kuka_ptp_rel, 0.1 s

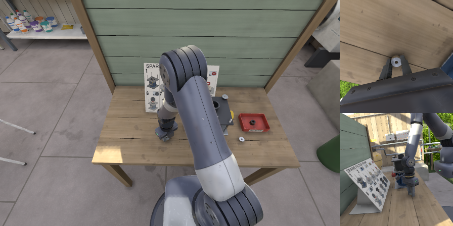R joints -28 57 99 1 24 -10, 409 190 17, 0 0 -100, 61 -79 -1, 25. Torso joints 503. Base. Camera 14 157 799, 59 2 -81, 4 -100 0

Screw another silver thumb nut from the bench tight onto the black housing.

PTP_REL {A1 0.00, A2 -0.80, A3 0.27, A4 -0.05, A5 0.56, A6 -0.19}
GRIP(0.4)
